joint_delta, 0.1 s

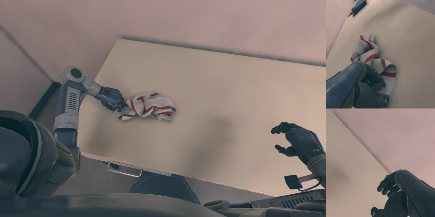R joints 83 -8 -18 125 53 -93 -66, 347 -343 936, 38 0 -93, 90 25 37, 37, tips 15 21 124, 21 73 125, 4 72 125, -12 73 122, -27 76 110. L joints 67 29 -48 80 59 -103 -92, 402 312 815, 0 0 -100, -17 99 0, 17, tips 15 -29 124, 21 -61 125, 4 -60 125, -12 -56 122, -28 -58 109. Torso joints 605. Base. Head 12 60. Camera 96 14 1450, 49 10 -87, 21 -98 0

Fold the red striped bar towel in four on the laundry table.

R500501499500499500501499t500500500i500501500m500500500r500500500l500500500 L498497499499499504501492t500495500i500503500m500504500r500505500l500506500 B500500500 E500499
